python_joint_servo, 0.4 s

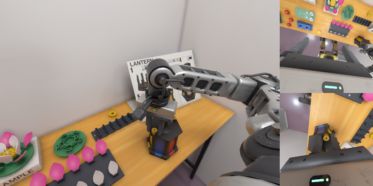R joints 45 73 -42 133 -96 102 117, 313 -286 132, 0 0 -100, 89 45 0, 28. L joints 153 22 -123 74 -35 104 -138, 400 140 469, 0 0 -100, 0 -100 0, 110. Torso joints 370. Base. Camera 109 -56 482, 65 -52 -55, -63 -78 0
right.servo_j([0.792, 1.270, -0.724, 2.320, -1.667, 1.781, 2.049])
right.gripper.move(0.028)
left.servo_j([2.668, 0.377, -2.147, 1.295, -0.618, 1.823, -2.405])
left.gripper.move(0.110)
torso.move(0.370)
base.move(0.000, 0.000, 0.000)

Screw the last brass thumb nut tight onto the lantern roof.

right.servo_j([0.800, 1.275, -0.734, 2.321, -1.666, 1.774, 1.156])
